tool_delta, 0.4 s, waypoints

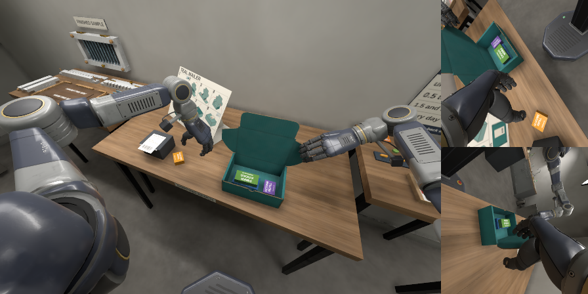R 331 449 387, -33 86 38, -89 -15 -43, 63, tips 15 8 124, 21 86 125, 4 86 125, -12 87 122, -28 88 109. L -103 458 437, -36 91 21, -87 -41 27, 63, tips 15 -8 124, 21 -85 126, 4 -86 125, -13 -86 122, -27 -88 109. Base. Head 20 46. Camera 629, 0 72 69, 100 0 0

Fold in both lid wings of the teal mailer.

R500499500500500500500t500501500i500500500m500500500r500500500l500500500 L465491485528488536501t500501500i500500500m500500500r500501500l499500500 B500500500 E499500
